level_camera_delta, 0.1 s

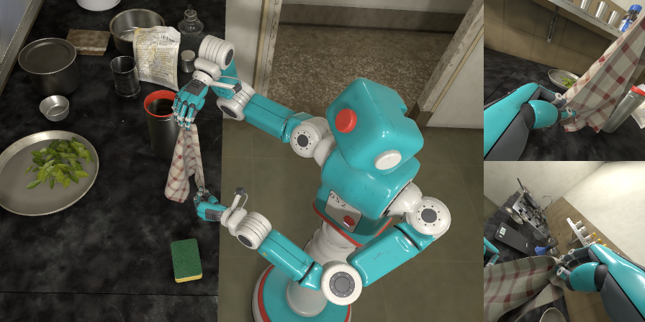R -66 680 593, -21 88 -42, -40 -47 -79, 0, tips 11 34 79, 15 40 83, 3 37 82, -8 33 81, -18 35 72. L -34 840 531, -25 28 93, 96 0 27, 0, tips 9 -28 83, 15 -32 83, 3 -31 83, -8 -28 81, -18 -30 73. Camera 1004, 5 80 59, 100 -7 0

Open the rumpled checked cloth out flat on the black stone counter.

R500500500t502514491i498486494m500496498r500500500l500500500 L500500500t505472485i496516492m500509495r500499500l500500500
